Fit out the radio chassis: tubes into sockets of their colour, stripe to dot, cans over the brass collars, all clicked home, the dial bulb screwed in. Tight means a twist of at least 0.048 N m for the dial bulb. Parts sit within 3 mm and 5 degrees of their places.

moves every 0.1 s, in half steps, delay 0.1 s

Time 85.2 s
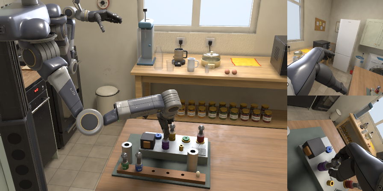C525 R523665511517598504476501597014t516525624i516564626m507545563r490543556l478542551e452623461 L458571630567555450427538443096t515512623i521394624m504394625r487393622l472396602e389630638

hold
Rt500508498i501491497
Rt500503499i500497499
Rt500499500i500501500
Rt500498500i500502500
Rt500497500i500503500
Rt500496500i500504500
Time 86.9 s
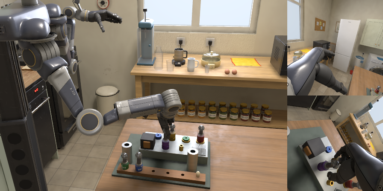C525 R523664511517598504476501597030t516515624i515578626m506544574r490541565l478540558e452623461 L458571630567555450427538443096t515512623i521394624m504394625r487393622l472396602e389630638

R437476465507476487500e449522472
R421486453512470483500l500499501e431528472
R415494450512468483500
R413500450512468483500
R415504450512468485500
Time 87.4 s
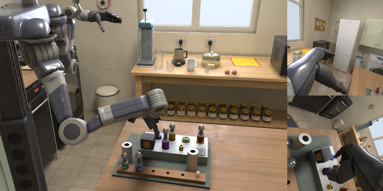C525 R507658502527595515456498590030t515515624i515578626m506544574r490541566l479539560e437629456 L457571630567555450427538443096t515512623i521394624m504394625r487393622l472396602e389630638

R417508451512468485500e428518492
R417514453512466483500e426504478
R421526453512466483500e427494468
R428538458512470485500e435488467
R453544471509476489500e457484471
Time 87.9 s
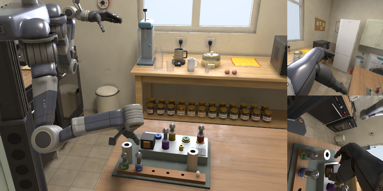C525 R485661490535587535430499572030t516515624i515578626m506544574r490541566l478539560e416633452 L458571630567555450427538443096t515512623i521394624m504394625r487393622l472396602e389630638

R477544485505484494500e483484476
R490528495502492498500e496490485
hold
hold
hold
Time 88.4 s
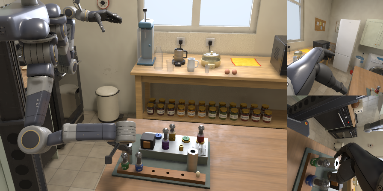C525 R478669486535583544422500562030t516515624i515578626m506544574r490541566l478539560e409630448 L458571630567555450427538443096t515512623i521394624m504394625r487393622l472396602e389630638

R496514498t500504500i500496500
R498530498t500505500i500495500
R498538500i500495500
R498538500t500504500i500495500
R498530500i500495500
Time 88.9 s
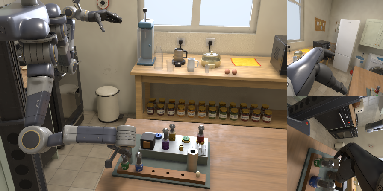C525 R478675486535583544422500562024t516519624i515574626m506544574r490541566l478539560e409631449 L458571630567555450427538443096t515512623i521394624m504394625r487393622l472396602e389630638

R498520500t499503500i499495500
R498510500t499503500i499494500
Rt500504500i500494500
Rt500504500i501494500
Rt500504500i501493500
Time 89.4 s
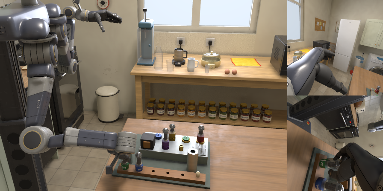C525 R478680486535583544422500562016t515524624i515567626m506543574r490541566l478539560e409632450 L458571630567555450427538443096t515512623i521394624m504394625r487393622l472396602e389630638

Rt500502500i500496499
Rt501507498i501492497m500500498r500500498l501501498
Rt501512497i501489496m500500497r500500497
Rl501500497
Rt501512497i502489497m500500497r500500497l501500497
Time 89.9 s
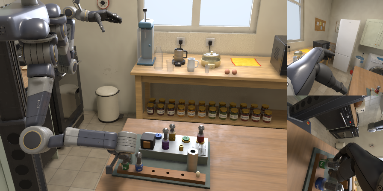C525 R478680486535583544422500562014t515525624i515564625m506544573r490541565l479539558e409632450 L458571630567555450427538443096t515512623i521394624m504394625r487393622l472396602e389630638

Rm500500497r500500497
R498496500m500500497r500500497l500500498
R498482500m500500497r500500497l500500498
R498466500500502500500
R498454500500516500500m500500497r500501497l500501498
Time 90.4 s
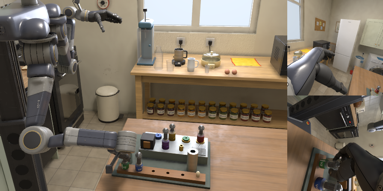C525 R478678486535583544422500562013t515525624i516564625m506544568r490540561l479539555e409632450 L458571630567555450427538443096t515512623i521394624m504394625r487393622l472396602e389630638

R500446502500530500500e466508514
R501444506500538500500m500500497r500501497l500501498e465512522
R505446509500538500500
R509446509500536500500
R513448511500536500500m500501498r499501499l500501499e489518541
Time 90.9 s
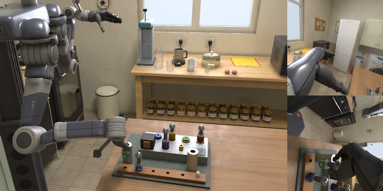C525 R479664486545583533441500581013t515525624i516564625m507544564r490541557l479541552e402634454 L457571630567555450427538443096t515512623i521394624m504394625r487393622l472396602e389630638

R519452514500538500500e499522548
R524454517500538500500
R528456519500538498500
R530460521500536498500e512514536
R534466524502536500500e521516545
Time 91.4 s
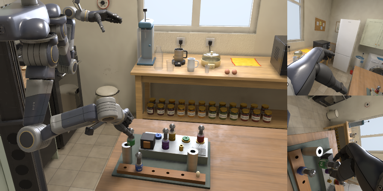C525 R486651490554583514474500596014t515525624i516564625m507545562r490542556l478542551e401639464 L458571630567555450427538443096t515512623i521394624m504394625r487393622l472396602e389630638

R539472526502538500500e525516545
R541476527500538498500e524512539
R541480527500536498500e522506522
R543484527500538500500
R545488527500538500500
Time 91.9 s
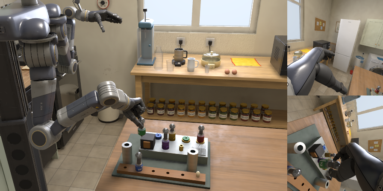C525 R498643497556583495509500600014t515525624i516564625m507545562r490542556l478542551e408642473 L458571630567555450427538443096t515512623i521394624m504394625r487393622l472396602e389630638

R545490527498536500500
R545494527498536500500
R547496527500538498500
R549498530500538498500
R549500530500538498500
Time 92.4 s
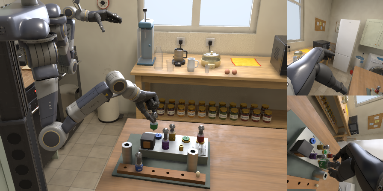C525 R511641504550583475544500590014t515525624i516564625m507545562r490542556l478542551e418640468 L458571630567555450427538443096t515512623i521394624m504394625r487393622l472396602e389630638

R547502527500538498500
R547504527500536500500
R549504528500536500500
R550506526498538498500
R548508525498538498500
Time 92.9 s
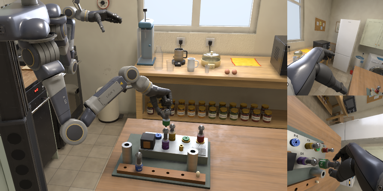C525 R525642512538583460573500569014t515525624i516564625m507545562r490542556l478542551e437635468 L458571630567555450427538443096t515512623i521394624m504394625r487393622l472396602e389630638

R547510527500538500500
R547512527502538500500
R546516525500536498500
R544522523500536498500
R540526520500536498500
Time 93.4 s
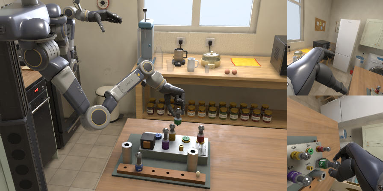C525 R538645519521583448593500538014t515525624i516564625m507545562r490542556l478542551e455627479 L458571630567555450427538443096t515512623i521394624m504394625r487393622l472396602e389630638

R536532518500536498500
R529540515500538498500t502511498i501489497r500501500
R523546511500536500500
R513544506500530500500
R506538501500524498500
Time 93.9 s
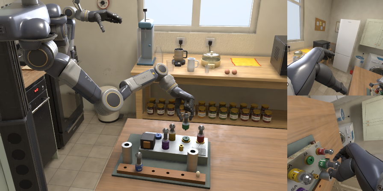C525 R547656524502583444600500503014t516525624i515564625m507545562r490543556l478542551e465618495 L458571631567555450427538443096t515512623i521394624m504394625r487393622l472396602e389630638

R500524498500514498500
hold
hold
hold
hold
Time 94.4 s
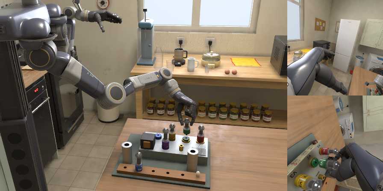C525 R548661524496583444600499491014t517525624i515564625m507545562r490543556l478542551e467616500 L458571631567555450427538443096t515512623i521394624m504394625r487393622l472396602e389630638

hold
R498506498500494504500
R498514498497488506500
R498516496t500511497
R498514496
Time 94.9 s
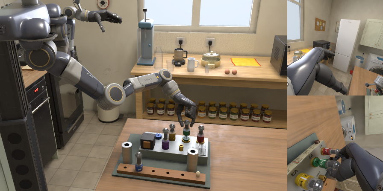C525 R548663524497582442600502497014t517525624i515564625m507545562r490543556l478542551e466617500 L458571631567555450427538443096t515512623i521394624m504394625r487393622l472396602e389630638

R498512498
R498512498
R496512498
R496510498
R498508498
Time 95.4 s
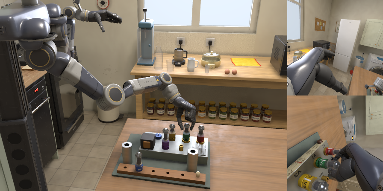C525 R548667524497582442600502497014t516525624i515564625m507545562r490543556l478542551e466617500 L458571631567555450427538443096t515512623i521394624m504394625r487393622l472396602e389630638

R498504498
hold
R498500498
hold
Rt499511498
Rt499508499i501491498
Rt500503499i500497499
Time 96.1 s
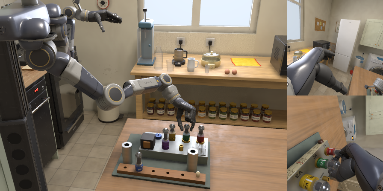C525 R548668524497582442600502497014t516525624i515564625m507545562r490543556l478542551e466617501 L458571631567555450427538443096t515512623i521394624m504394625r487393622l472396602e389630638

R498500498t501499500i500501500
Rt501498500i500502500
Rt501497500i500503500
Rt501496500i500504500
Rt500490500i500512500m500499505r500498503l500499504
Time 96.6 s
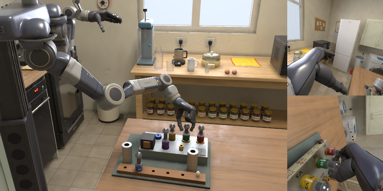C525 R548668524497582443600502497018t516522624i515567626m507545562r490543556l478542551e466617501 L458571631567555450427538443096t515512623i521394624m504394625r487393622l472396602e389630638

Rt499493500m500499506r500497504l500499503
Rt499496500m500500506r500498507l501498506
Rm500500506l500499503
Rm500500506r500500504l500500503
Rr500500502l500500502
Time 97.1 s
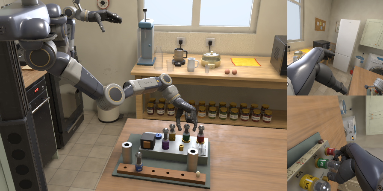C525 R548668524497582442600502497031t515515624i515578626m507544571r490540563l478540557e466617501 L458571631567555450427538443096t515512623i521394624m504394625r487393622l472396602e389630638

Rr500500502
Rr500500502
R498496498l501500501
R498482498
R494464495500502500500e509492491
R483446486500512500500
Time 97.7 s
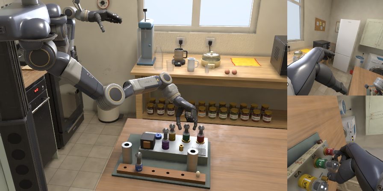C525 R548666524496582443600502496031t515515624i515578626m507544574r490540566l479540559e466617500 L458571631567555450427538443096t515512623i521394624m504394625r487393622l472396602e389630638

R469438472500524500500
R450448458502532500500
R433464446502534500500l500499501
R424478439500536500500
R423488435498538500500
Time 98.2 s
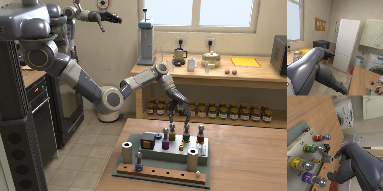C525 R535653515483583446596501472031t515515624i515578626m507544574r490540566l479539559e465619494 L458571631567555450427538443096t515512623i521394624m504394625r487393622l472396602e389630638

R423494435498538500500
R424498439500536500500
R433502448500530500500e451538505
R443504455500526502500e435546539
R443508455498526502500e432544551
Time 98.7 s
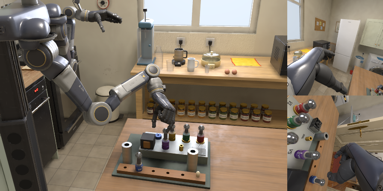C525 R515652500468583455582501443031t515515624i515578626m507544574r490540566l478539560e454629489 L458571630567555450427538443096t515512623i521394624m504394625r487393622l472396602e389630638

R435514449498530500500e431538545
R430522442498534500500e432530535
R432536442498534502500e443522520
R443546451498532500500e455516505
R465548468498526500500e474508503
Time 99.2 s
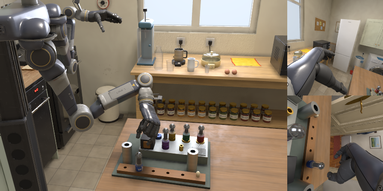C525 R497659486456583466561501421031t515515624i515578626m507544574r490540566l478539560e435639499 L457571631567555450427538443096t515512623i521394624m504394625r487393622l472396602e389630638

R485542486498516500500e489502505
R494524495500508500500
hold
hold
L496498498
R498502498t500504500i500495500
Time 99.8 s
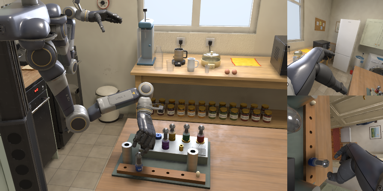C525 R494666483452583471552500415031t515515624i515578626m507544574r490540566l478539560e431640499 L458571631567555450427538443096t515512623i521394624m504394625r487393622l472396602e389630638

R500514500t500505500
R500528500i500495500
R498536500t500504500i500494500
R498538498t500504500i500494500
R498530498i500494500
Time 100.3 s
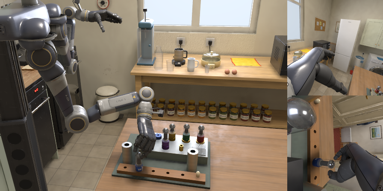C525 R494672484452583471552500415022t515521624i515571626m507544574r490540566l478539560e430640499 L458571631567555450427538443096t515512623i521394624m504394625r487393622l472396602e389630638

R496522498t500504500i500494500
Rt499504500i500494500
R498502498i500494500
Rt500501500i500497499
Rt501505499i501493498m500500499r500500499l500501499
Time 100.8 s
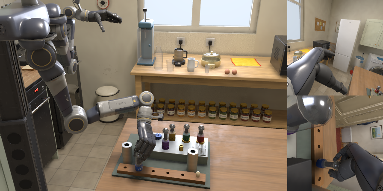C525 R494676484452583471552500415015t515524625i515565626m507544574r490540566l478539560e429641499 L458571631567555450427538443096t515512623i521394624m504394625r487393622l472396602e389630638

Rt502510498i502490497m500500497r500500497l501500497
Rt502513497i502489497
Rt501512497m500500497r500500497l501501497
Rt501513497i502488496m500500497r500500497l501501497
Rm500500497
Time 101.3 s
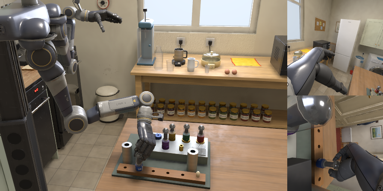C525 R494676484452583471552500415013t516525624i516563626m507544570r490540563l479539556e429641499 L458571631567555450427538443096t515512623i521394624m504394625r487393622l472396602e389630638

Rm500500497r500500497l500500498
R498496500
R498482500t501512498i501488497m500500497r500501497l500500498
R500468498500496500500
R498458500500482500500
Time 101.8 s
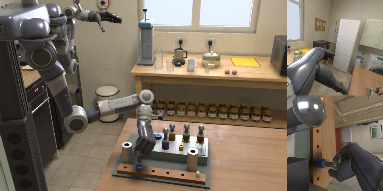C525 R494674484452583471553500415014t516525624i516563625m507544566r490541559l479540553e430641499 L458571631567555450427538443096t515512623i521394624m504394625r487393622l472396602e389630638

R498454504500468500500t501512497m500500497r500501498l500501498
R499456508500464500500
R501456510500464500500
R502458514500464500500m500501499r499501499l500501499
R504462521500462500500
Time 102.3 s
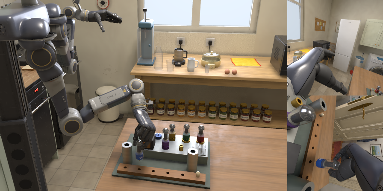C525 R495661485464583458576500435013t516525624i515563626m507544563r490542557l478541551e425642497 L458571631567555450427538443096t515512623i521394624m504394625r487393622l472396602e389630638

R506466523500462500500
R507468527500464500500
R509472531500464500500
R510478533500462500500
R512482536500462500500
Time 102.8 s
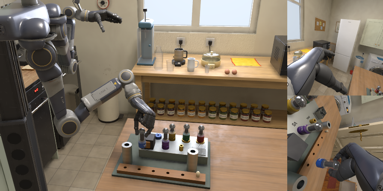C525 R498653493481583447594500466014t516525624i515563626m507545562r490542556l478542551e421643496 L458571631567555450427538443096t515512623i521394624m504394625r487393622l472396602e389630638

R514486538502464500500
R514490538502464500500
R512492538500464500500
R512494538500464500500
R512498538500462500500
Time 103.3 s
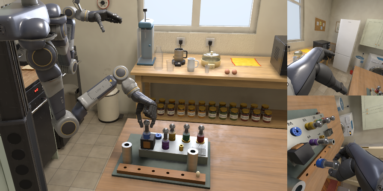C525 R503650504500583444600501501014t516525624i515563626m507545562r490542556l478542551e420643495 L458571631567555450427538443096t515512623i521394624m504394625r487393622l472396602e389630638

R514500538502462498500
R514500538502464498500
R512500536500464500500
R512502536500462500500
R514504536502462500500
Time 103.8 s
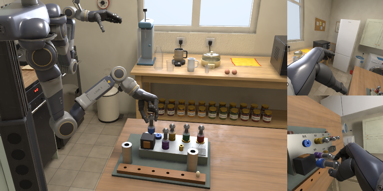C525 R508650515520583447593501536014t516525624i515563626m507545562r490542556l478542551e418643494 L458571631567555450427538443096t515512623i521394624m504394625r487393622l472396602e389630638

R514504536502464500500
R514506536502464500500
R512510536500462500500
R512514534500462500500
R511518529502464498500
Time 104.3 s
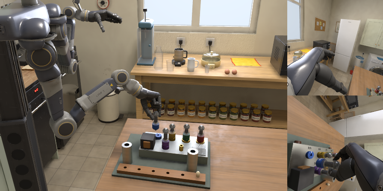C525 R513652526537583458574501567014t516525624i515563626m507545562r490542556l478542551e418643493 L458571631567555450427538443096t515512623i521394624m504394625r487393622l472396602e389630638

R508524519502468498500
R503528508500474500500
R500518504500486500500
hold
R498500498502500500500
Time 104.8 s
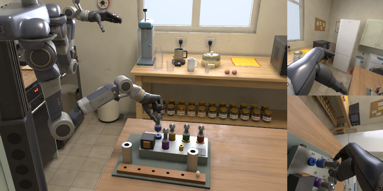C525 R515658531546583467557501582014t516525624i515563626m507545562r490542556l478542551e416643492 L458571631567555450427538443096t515512623i521394624m504394625r487393622l472396602e389630638

hold
hold
R498506498500498500500
R500514498500494500500
R500516498
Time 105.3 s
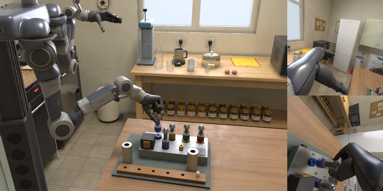C525 R516659531546583468556500583014t516525624i515563626m507545562r490542556l478542551e416644492 L458571631567555450427538443096t515512623i521394624m504394625r487393622l472396602e389630638

R498514498
R498512498
R498512498
R498512498
R498512498
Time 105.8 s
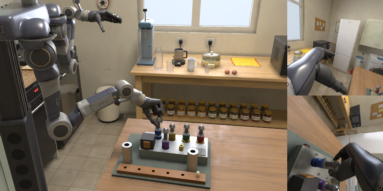C525 R516663531546583469555500584014t516525624i515563626m507545562r490542556l478542551e414644492 L458571631567555450427538443096t515512623i521394624m504394625r487393622l472396602e389630638

R498508498
R498506498
hold
hold
Rt500509498i501491497r500501500
Rt500503499i500497499r500501500
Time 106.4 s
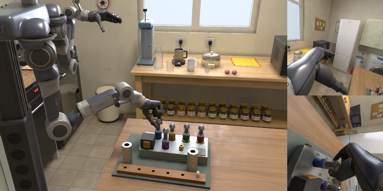C525 R516665531547583469555500584014t516525624i515563626m507545562r490542556l478542551e414644491 L458571631567555450427538443096t515512623i521394624m504394625r487393622l472396602e389630638

Rt500499500i500501500r500499500
Rt500498500i500502500r500499500
Rt500497500i500503500
Rt501496500i500504500
Rt500495500i500508500m500499505r500500503l501498502
Rt500498500i500506500m500498507r500499504l501498505
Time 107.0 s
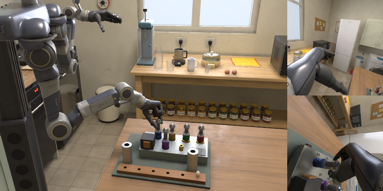C525 R516665531546583469555500584021t515521624i515568626m507545562r490542556l478542551e414644491 L458571631567555450427538443096t515512623i521394624m504394625r487393622l472396602e389630638

Rm500498508r500499507l500499504
Rt500501500m499500506l500499506
Rm499500505r500499504
Rr500499503l501499504
R498498498m500500502r500500502
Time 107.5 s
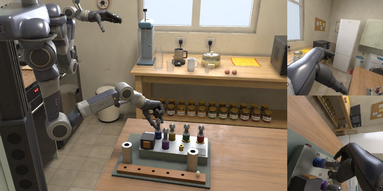C525 R516665531546583469555500584023t515520624i515573626m506543573r490540564l478539558e414644491 L458571631567555450427538443096t515512623i521394624m504394625r487393622l472396602e389630638

R498484498
R498468498r500500501
R498454498
R498448500
R498466500
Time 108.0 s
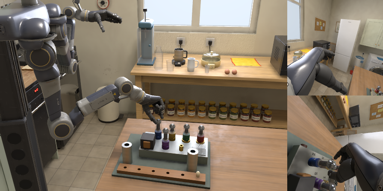C525 R516657531547583469555500584023t515520624i515574626m506543574r490540566l479539559e416644492 L458571631567555450427538443096t515512623i521394624m504394625r487393622l472396602e389630638

R498488498
hold
hold
R506498483506510505500t500498500i500502500
R511498469509520509500
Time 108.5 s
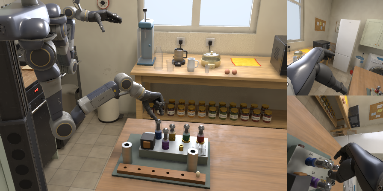C525 R516655531546583469556500583023t515520624i515574626m506543574r490540566l479539559e418643493 L458571631567555450427538443096t515512623i521394624m504394625r487393622l472396602e389630638

R514498461513526511500
R515498459513526513500
R515498457513526513500
R515498459515528512500
R515498459515528512500
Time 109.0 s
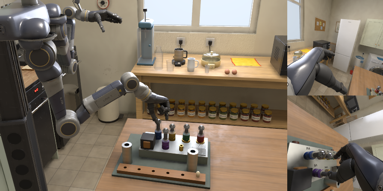C525 R520654520528591471574499567026t515518624i515576626m506543574r490540566l479539559e423643494 L458571631567555450427538443096t515512623i521394624m504394625r487393622l472396602e389630638

R513498459513526511500
R512496461511524509500
R512498465511522509500
R506500479
R501498492502504502500
